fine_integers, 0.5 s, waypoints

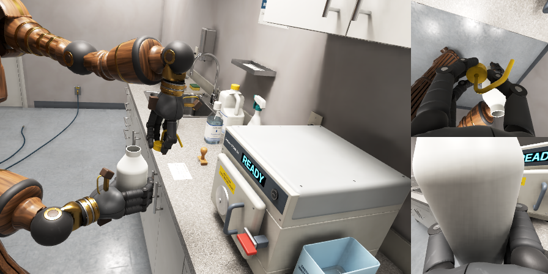R 748 108 184, 24 97 -2, 97 -24 0, 19, tips 0 -23 142, 23 14 144, 0 14 144, -23 13 143. L 750 174 279, -6 -7 -100, 82 -58 -1, 32, tips 0 20 144, 23 -11 146, 0 -29 146, -23 -14 146. Camera 1107 -412 626, -34 85 -41, 89 43 14
74818,10776,18358,-14014,-10931,-13797,1935,0,-2319,14195,2303,1394,14372,0,1386,14355,-2303,1342,14340,74990,17370,27875,27553,14266,-1357,3201,0,2049,14429,2303,-1096,14606,0,-2922,14626,-2303,-1381,14610

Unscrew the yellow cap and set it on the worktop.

74661,10541,18463,-14045,-10946,-13800,474,0,66,13238,2303,499,14075,0,495,14075,-2303,500,14090,72663,26983,18530,28873,10990,-1856,1737,0,-782,13035,2303,-214,14275,0,-714,13943,-2303,362,13824
